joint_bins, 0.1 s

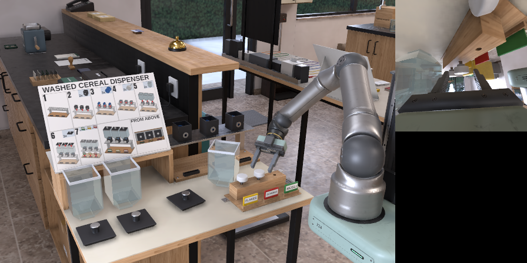R joints 132 60 36 97 8 70 -136, 48 -427 92, 71 42 -57, -51 86 0, 58. Torso joints 483. Base. Camera 922 714 809, -43 -82 -38, -88 47 0

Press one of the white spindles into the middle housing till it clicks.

128 129 128 130 128 125 127 135 128 128 128 128
